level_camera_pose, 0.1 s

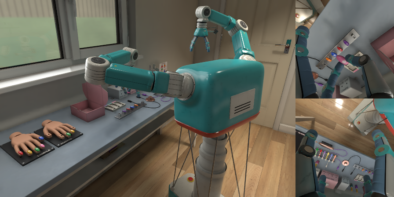R 329 188 1310, 0 100 0, -82 0 -57, 126, tips 0 -73 123, 72 0 123, 0 72 123, -72 0 123. L -117 397 1090, -11 99 8, -59 0 -81, 8, tips 0 10 123, 84 0 116, 0 -11 123, -82 0 118. Base. Camera 560, 0 37 93, 100 0 0
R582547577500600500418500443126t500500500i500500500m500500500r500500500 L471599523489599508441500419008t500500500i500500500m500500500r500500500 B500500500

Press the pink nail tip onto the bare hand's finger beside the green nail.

L463597512489599508441500419000t500495497m500507496
